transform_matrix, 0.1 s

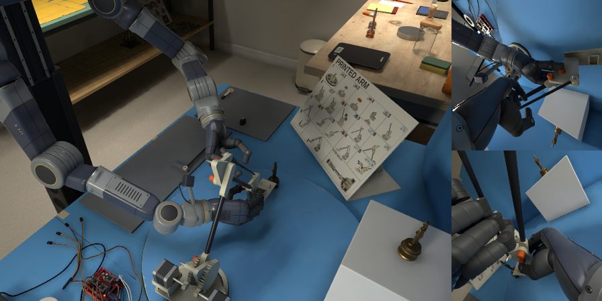R 643 30 119, 7 98 -19, 100 -7 1, 27, tips 14 25 125, 20 67 125, 4 68 126, -12 67 122, -27 69 109. L 642 -7 227, 98 -11 -17, 19 78 59, 7, tips 17 -31 107, 18 -63 108, 7 -43 71, -10 -41 61, -22 -40 55. Base. Camera 901 -576 816, -37 67 -65, 88 48 -1
right matrix: 0.002 0.997 0.074 0.643 0.194 -0.073 0.978 0.030 0.981 0.013 -0.193 0.119; gripper: 0.027; thumb: 0.014 0.025 0.125; index: 0.020 0.067 0.125; middle: 0.004 0.068 0.126; ring: -0.012 0.067 0.122; little: -0.027 0.069 0.109
left matrix: -0.069 0.195 0.978 0.642 0.614 0.781 -0.112 -0.007 -0.786 0.593 -0.174 0.227; gripper: 0.007; thumb: 0.017 -0.031 0.107; index: 0.018 -0.063 0.108; middle: 0.007 -0.043 0.071; ring: -0.010 -0.041 0.061; little: -0.022 -0.040 0.055
base: 0.000 0.000 0.000

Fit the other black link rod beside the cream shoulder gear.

right matrix: -0.002 0.997 0.075 0.643 0.195 -0.073 0.978 0.030 0.981 0.016 -0.194 0.119; gripper: 0.012; thumb: 0.016 0.051 0.117; index: 0.021 0.042 0.116; middle: 0.005 0.067 0.126
left matrix: -0.069 0.195 0.978 0.642 0.614 0.781 -0.113 -0.007 -0.786 0.593 -0.173 0.227; thumb: 0.017 -0.032 0.106; index: 0.018 -0.064 0.108; middle: 0.007 -0.043 0.073; ring: -0.010 -0.041 0.064; little: -0.021 -0.040 0.057
